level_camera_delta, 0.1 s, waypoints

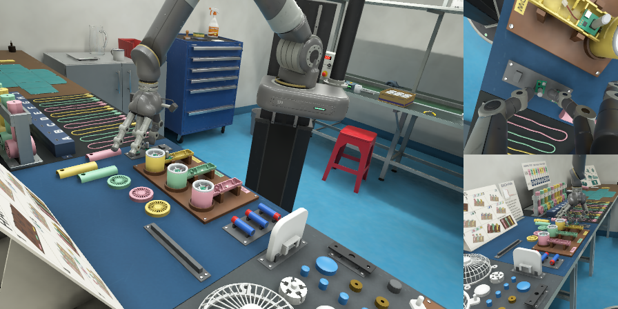R -227 462 1029, 0 100 0, -37 0 -93, 24, tips 0 -25 176, 30 123 159, 0 23 178, -30 124 157. Base. Camera 502, 5 42 91, 99 -12 0

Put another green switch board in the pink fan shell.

R501500500500500500499t500503500i500503498m500498500r500500500 B500500500
